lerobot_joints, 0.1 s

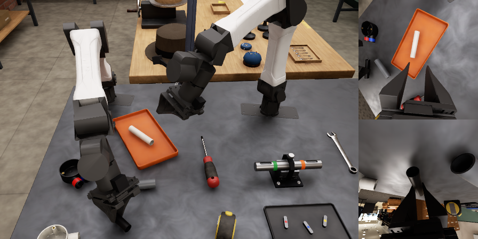R joints 19 39 80 33 77 -37, 546 -121 15, 38 37 -85, -83 54 -13, 19. L joints 50 5 108 45 76 104, 248 -48 120, 5 -43 -90, -78 55 -31, 40. Camera 908 77 636, -76 -9 -64, -12 99 0
{"right_j1.pos": 18.9, "right_j2.pos": 38.7, "right_j3.pos": 79.8, "right_j4.pos": 32.5, "right_j5.pos": 77.0, "right_j6.pos": -36.9, "right_grip.pos": 26, "left_j1.pos": 49.5, "left_j2.pos": 4.9, "left_j3.pos": 107.8, "left_j4.pos": 45.5, "left_j5.pos": 76.1, "left_j6.pos": 104.1, "left_grip.pos": 53}

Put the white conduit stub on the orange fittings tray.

{"right_j1.pos": 18.8, "right_j2.pos": 38.3, "right_j3.pos": 80.5, "right_j4.pos": 31.7, "right_j5.pos": 77.0, "right_j6.pos": -36.8, "right_grip.pos": 12, "left_j1.pos": 49.5, "left_j2.pos": 4.9, "left_j3.pos": 107.8, "left_j4.pos": 45.5, "left_j5.pos": 76.1, "left_j6.pos": 104.1, "left_grip.pos": 53}
